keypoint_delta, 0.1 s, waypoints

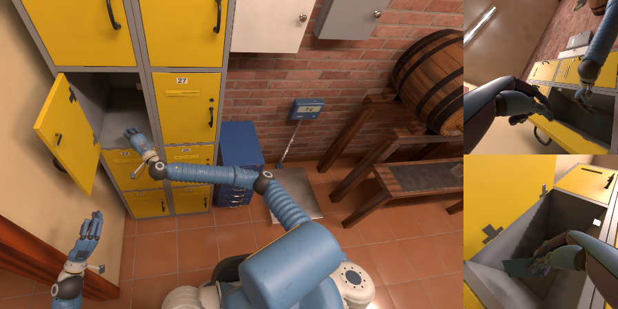R -370 869 721, -60 40 69, -27 -91 30, 0, tips 15 35 144, 23 48 142, 5 48 142, -10 44 136. L -395 870 345, -16 0 99, -57 82 -9, 0, tips 15 -33 144, 23 -50 143, -1 -35 81, -12 -32 71. Camera 1269, 9 79 60, 99 -12 0

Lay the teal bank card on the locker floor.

R474507560490495494490494493t501511499i498493496m500497498r500499499 L500500500498504499503496500t500500500i499500500m500500500r500500500
